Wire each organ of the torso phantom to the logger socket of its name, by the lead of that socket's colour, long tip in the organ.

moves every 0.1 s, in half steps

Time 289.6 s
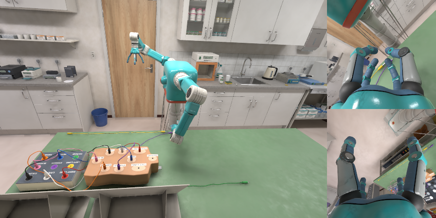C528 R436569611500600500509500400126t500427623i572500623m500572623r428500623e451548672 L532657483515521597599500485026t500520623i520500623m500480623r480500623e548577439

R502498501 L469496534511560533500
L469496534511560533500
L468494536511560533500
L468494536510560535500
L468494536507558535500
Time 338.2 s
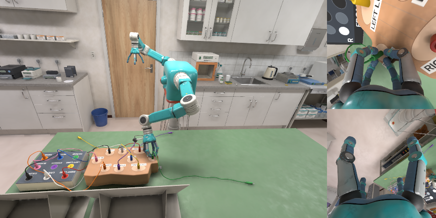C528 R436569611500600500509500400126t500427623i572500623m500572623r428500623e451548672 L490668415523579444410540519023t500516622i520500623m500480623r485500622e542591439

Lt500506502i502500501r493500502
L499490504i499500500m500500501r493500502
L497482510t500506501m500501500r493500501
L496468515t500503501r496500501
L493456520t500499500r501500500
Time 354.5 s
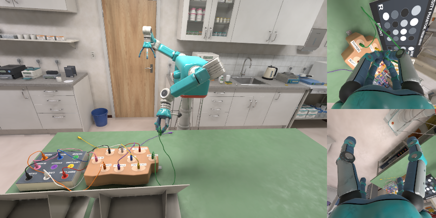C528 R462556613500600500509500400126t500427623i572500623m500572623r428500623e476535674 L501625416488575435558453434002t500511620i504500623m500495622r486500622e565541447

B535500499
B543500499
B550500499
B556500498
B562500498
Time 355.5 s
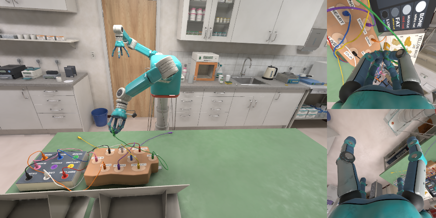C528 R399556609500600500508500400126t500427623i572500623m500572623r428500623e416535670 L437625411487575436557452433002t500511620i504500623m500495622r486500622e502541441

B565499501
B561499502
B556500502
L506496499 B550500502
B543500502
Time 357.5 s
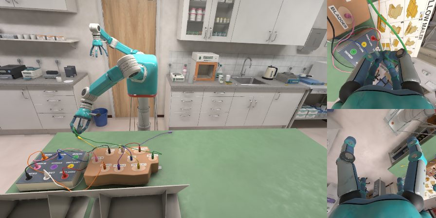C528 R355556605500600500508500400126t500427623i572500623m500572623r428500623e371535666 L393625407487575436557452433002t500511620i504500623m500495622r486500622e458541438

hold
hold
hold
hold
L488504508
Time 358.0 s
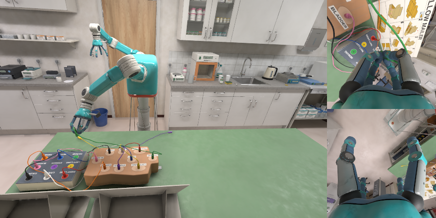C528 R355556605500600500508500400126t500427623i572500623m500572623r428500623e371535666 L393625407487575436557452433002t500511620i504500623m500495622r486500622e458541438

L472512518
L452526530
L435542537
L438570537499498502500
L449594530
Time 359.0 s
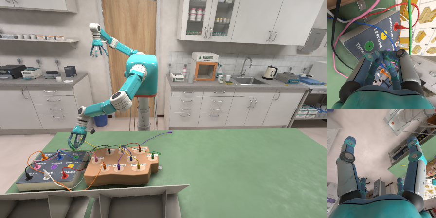C528 R355556605500600500508500400126t500427623i572500623m500572623r428500623e372535666 L376663418488575435557452433002t500511620i504500623m500495622r486500622e445589435

L503528500
L502512501
L502502501
hold
hold
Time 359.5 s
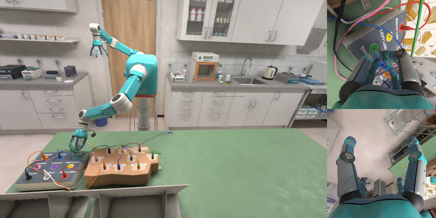C528 R355556605500600500508500400126t500427623i572500623m500572623r428500623e372535666 L376667418488575436557452433002t500511620i504500623m500495622r486500622e445592436

hold
hold
L498496499
hold
L500496500
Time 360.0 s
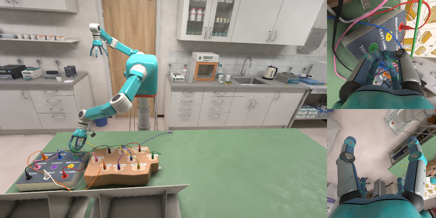C528 R355556605500600500508500400126t500427623i572500623m500572623r428500623e372535666 L375667418488575436557452433002t500511620i504500623m500495622r486500622e444592436

hold
hold
hold
hold
L503498500
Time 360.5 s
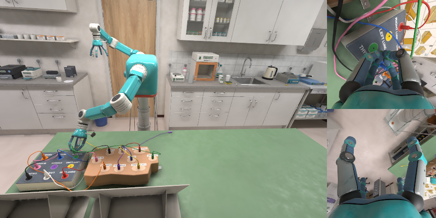C528 R355556605500600500508500400126t500427623i572500623m500572623r428500623e372535666 L375667418488575436557452433002t500511620i504500623m500495622r486500622e444592436

L506504499
L507514504
L508518506
L503512503
L498508499
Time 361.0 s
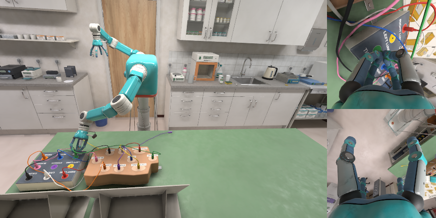C528 R355556605500600500508500400126t500427623i572500623m500572623r428500623e372535666 L376670418488575435557452433002t500511620i504500623m500495622r486500622e445594436

L497504497
L497502497
L497502497
L497502497
L498502499
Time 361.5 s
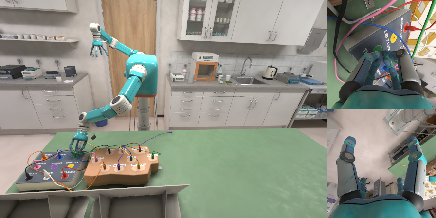C528 R355556605500600500508500400126t500427623i572500623m500572623r428500623e372535666 L375672418488575436557452433002t500511620i504500623m500495622r486500622e444596437

L501504498t500479485i466500465m500533468r534500472
L501504498t500476481i463500459m500536462r537500467
L503504500t500473478i461500453m500538456r540500461
Lt500472476i460500449m500539453r541500458
hold
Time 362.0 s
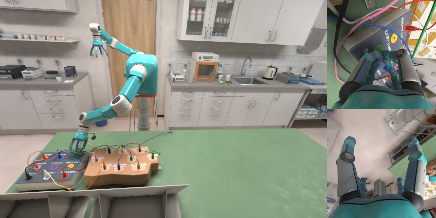C528 R355556605500600500508500400126t500427623i572500623m500572623r428500623e372535666 L375672418487575435557452433002t500511620i504500623m500495621r486500622e444596437

L501502498
hold
hold
L503508500
L504514501
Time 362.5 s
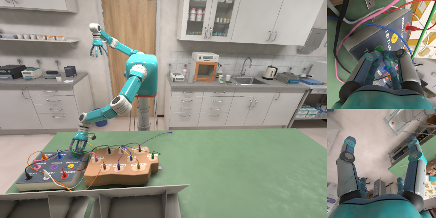C528 R355556605500600500508500400126t500427623i572500623m500572623r428500623e372535666 L375672418487575435557452433002t500511620i504500623m500495621r486500622e444596437

L504518501
L504520501500498500500
L504524501
L504526501
L506522502
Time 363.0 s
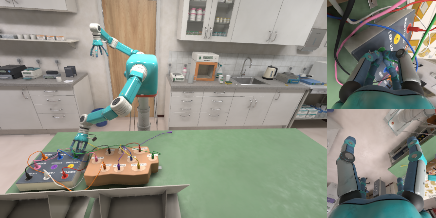C528 R355556606500600500508500400126t500427623i572500623m500572623r428500623e372535666 L375675418487574434558452435002t500511620i504500622m500496621r486500622e443599438

hold
hold
L504508501t500473477i461500451m500538455r540500459
L503498500t500479485i469500467m500530470r534500472
L503496500t500495497i492500491m500507492r514500492
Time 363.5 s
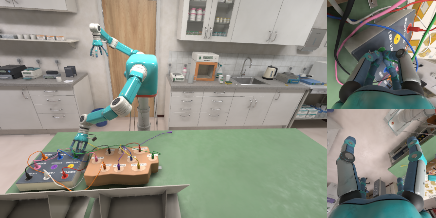C528 R355556605500600500508500400126t500427623i572500623m500572623r428500623e372535666 L375675418488575435558452434002t500511620i504500622m500495621r486500622e444598438

R503496500 L502494501t500507502i514500500m500487501r497500500
Lt500510503i516500501m500485502r494500501
Lt500510503r494500501
L501494498t500507502
L503494503t500501501m500495502r498500501
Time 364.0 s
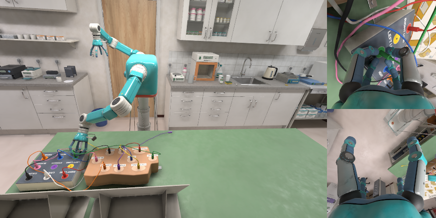C528 R355556605500600500508500400126t500427623i572500623m500572623r428500623e372535666 L375674418488575435558452434026t500522624i518500622m500482622r479500623e444598438

L505488507t500498499i504500501r501500500
L505476512t500498499i502500501m500497501r501500500
L506454524m500499501
L509434533500502497500i499500500m500501500e504456485
L517408535502512486500i499500500
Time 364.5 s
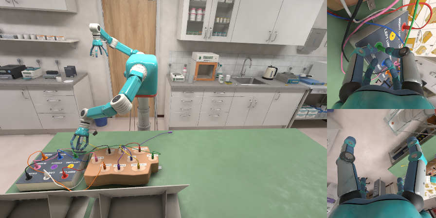C528 R355556605500600500508500400126t500427623i572500623m500572623r428500623e372535666 L377665423488575435557452433028t500520623i521500623m500479624r480500623e445592435

L534390528502520473500
L568406502502528463500
L601432475505534457500
L617454460509538452500
L618466455510540451500
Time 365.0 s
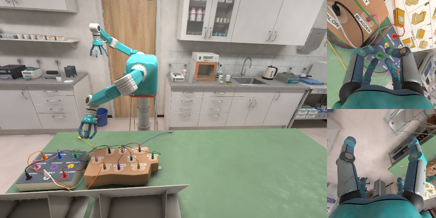C528 R355556605500600500508500400126t500427623i572500623m500572623r428500623e372535666 L397643421497581441518442420027t500520623i520500623m500480624r480500623e455559433

L617472454511544449500
L614474454514546449500
L612474453517548449500
L612476456520550449500
L612478463523552451500
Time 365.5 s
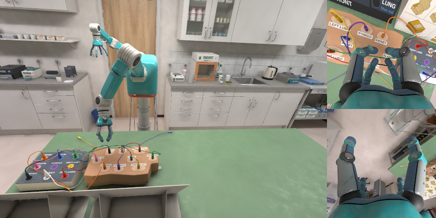C528 R355556605500600500508500400126t500427623i572500623m500572623r428500623e372535666 L429637409512586451457460419027t500520623i520500623m500480624r480500623e458527445

L612480472524554452500
L612484481527556452500
L614488491529558453500
L614492501532558456500
L612496513536558457500
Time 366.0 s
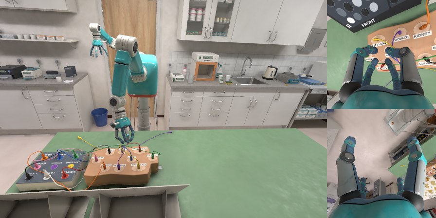C528 R355556605500600500508500400126t500427623i572500623m500572623r428500623e372535666 L460633405527589463413506450027t500520623i520500623m500480624r480500623e453518453

L610498521539560460500
L608500527539560462500
L608502533542560465500
L608504536544558466500
L607504534547558469500
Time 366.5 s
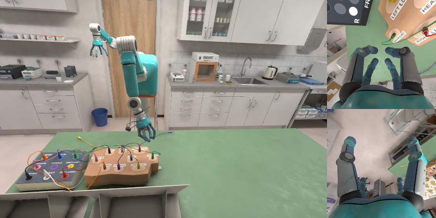C528 R355556605500600500508500400126t500427623i572500623m500572623r428500623e372535666 L490633413542588478411545512027t500520623i520500623m500480624r480500623e454519451

L606504539548558470500
L601508548550558474500
L593510560552556476500
L581514575552554478500
L566520589554552482500
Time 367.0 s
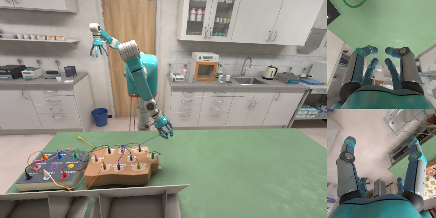C528 R355556605500600500508500400126t500427623i572500623m500572623r428500623e372535666 L517636428555583493446542573027t500520623i520500623m500480624r480500623e458526446

L546524601554550485500
L528528610554548488500
L513530615554546488500
L502530619555544491500
L498532621552542494500
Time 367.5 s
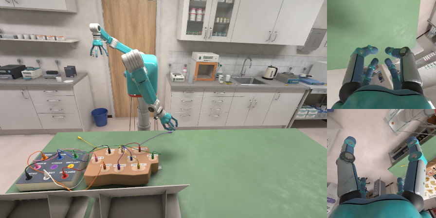C528 R355556605500600500508500400126t500427623i572500623m500572623r428500623e372535666 L524644459565576509489498599027t500520623i520500623m500480624r480500623e463536440

L500534622551538495500
L500538625549534497500
L501544621548532499500
L499556604541526501500
L499562582531520500500e515636497
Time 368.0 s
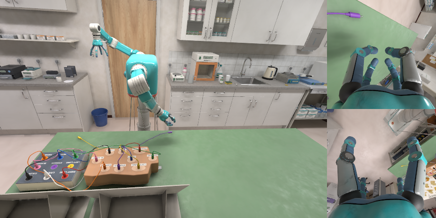C528 R355556605500600500508500400126t500427623i572500623m500572623r428500623e372535666 L524654490571568519517458589027t500520623i520500623m500480624r480500623e471567433

L499556548518512500500
L499542517510504501500
L499522504
L502506501
L503500500500500500500
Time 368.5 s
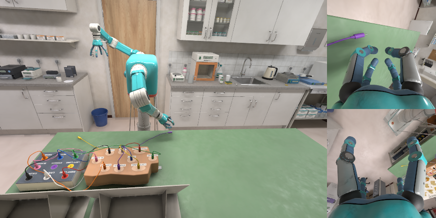C528 R355556605500600500508500400126t500427623i572500623m500572623r428500623e372535666 L523665499572566522524446581027t500520623i520500623m500480624r480500623e471582434

hold
L500500503i501500500m500499500
L501512508
L501528514500502500500
L502548520500504500500
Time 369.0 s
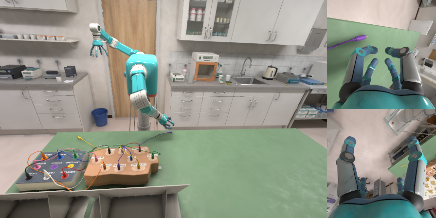C528 R355556605500600500508500400126t500427623i572500623m500572623r428500623e372535666 L524669500572566522524446581027t500520623i521500623m500479624r480500623e472586434

L499562526500504500500
L499562523
L500554516
L501538508
L500526503
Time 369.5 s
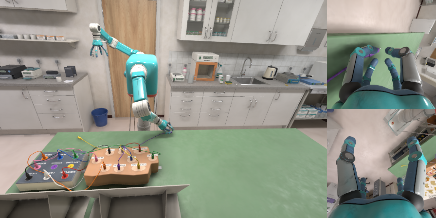C528 R355556605500600500508500400126t500427623i572500623m500572623r428500623e372535666 L524684505573565521526446580028t500520623i521500623m500479624r480500623e472602440

L502516501
L500512500t500497501i495500500m500505500r504500500
L500506500t500496501m500506500r505500500
L498506499t500495500i495500500m500505500r505500500
L498504499t500494500i501500500m500500499r505500500
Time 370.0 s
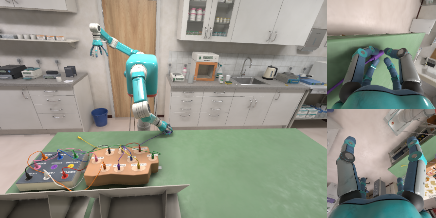C528 R355556605500600500508500400126t500427623i572500623m500572623r428500623e372535666 L523687506573565521525446580020t500517624i517500623m500484623r483500623e472604441

L498504499t500494500m500499500r505500500
Lt500495500i502500500r505500500
L497504497499502502500t500494500r506500500
Lt500494500r506500500
Lt500494500r506500500
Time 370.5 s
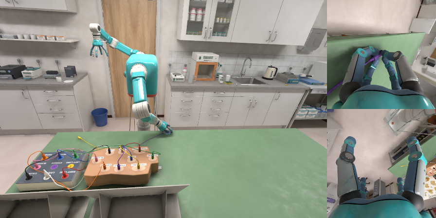C528 R355556605500600500508500400126t500427623i572500623m500572623r428500623e372535666 L523687506573565520526446580010t500508624i516500622m500484623r491500624e472604441

Lt500495499r506500499
Lt500492495i491500496m500510495r512500493
Lt500479484i472500482m500528481r530500475
Lt500470471i461500464m500540463r540500455
Lt500469468i460500459m500541458r540500450
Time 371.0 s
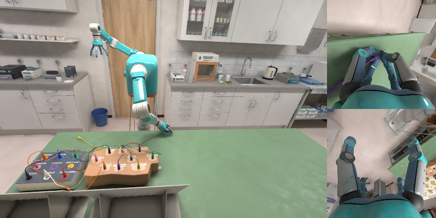C528 R355556605500600500508500400126t500427623i572500623m500572623r428500623e372535666 L523687506573565520526447580004t500504623i514500621m500486622r495500623e472604441

L500500497t500470470i461500460m500540459r539500451
L498494499
L497488497t500472472
L497476497t500474475i463500465m500539463r538500456
L497466497t500478481i468500473m500534472r534500466
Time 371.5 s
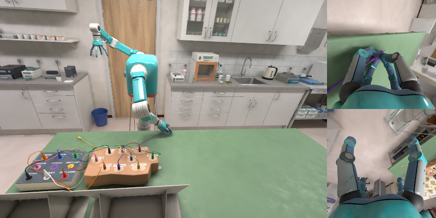C528 R355556605500600500508500400126t500427623i572500623m500572623r428500623e372535666 L523685505573566520526447580002t500502620i513500621m500487622r495500622e472602440

L497464500t500479483i470500476m500532475r532500469
L497468500
L498480499
hold
hold
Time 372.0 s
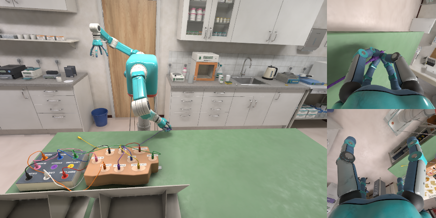C528 R355556605500600500508500400126t500427623i572500623m500572623r428500623e372535666 L522679505573566520526447580002t500502620i513500621m500486622r494500622e472598438

hold
hold
hold
L499500502
hold
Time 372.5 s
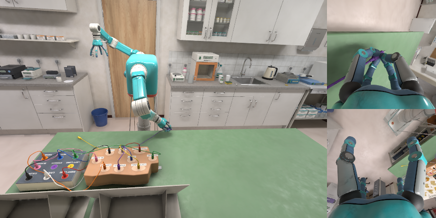C528 R355556605500600500508500400126t500427623i572500623m500572623r428500623e372535666 L522679505573566520526447580002t500502620i513500621m500486622r494500622e472598438

hold
hold
hold
hold
L501492483
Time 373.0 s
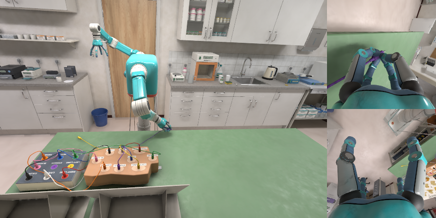C528 R355556605500600500508500400126t500427623i572500623m500572623r428500623e372535666 L522679505573566520526447580002t500502620i513500621m500486622r494500622e472598438

L501484464
L499474442i470499476
L499464423i470499476
L492454407i470499476
L480446400i470499476
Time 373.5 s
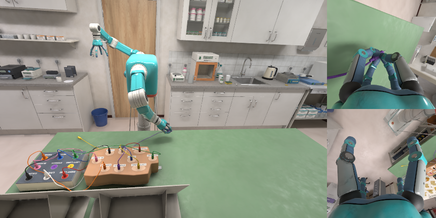C528 R355556605500600500508500400126t500427623i572500623m500572623r428500623e372535666 L521671487573566520526447581002t500502620i513500621m500486622r494500622e468579433

L468440401i470499476m499532474
L459438406500500503500i470499476m499532474
L448438415498500509500t500478481i468499473m499534472r534500466
L438436422496500515500t500476478i465499469m499537467r537500461
L428434430493500518500t500473474i462499463m499540461r539500454
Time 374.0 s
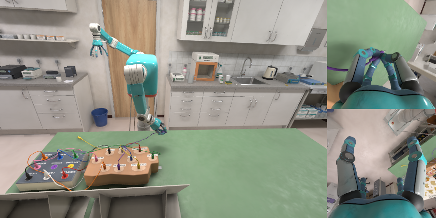C528 R355556605500600500508500400126t500427623i572500623m500572623r428500623e372535666 L507655462568571519529450582002t500502620i513500621m500486622r494500622e465546436

L422436437492500519500t500472472i461499460m499541458r540500451
L416442445492500522500t500472473i461499461m499540459e517414548
L409448450492500525500i461499461m499541459r540500452e524430546
L402454455491500526500i461499461m499541459e523448540
L398460459491498526500i461499461m499541459e521462534
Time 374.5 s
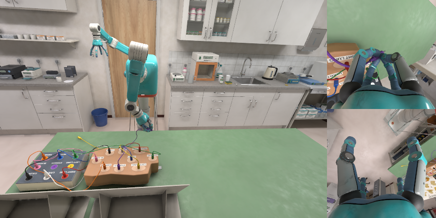C528 R355556605500600500508500400126t500427623i572500623m500572623r428500623e372535666 L482641447551585512538465585002t500501620i513500621m500486622r494500622e469524448

L395468467490498528500t500473473i461499461m499541459e519478524
L391474471488500529500i462499461m499541459
L390478476490498531500t500476479i465499469m499537467r537500461
L389482477490498531500t500480484i470499476m499532475r532500470
L387484476489498532500i470499476m499532475
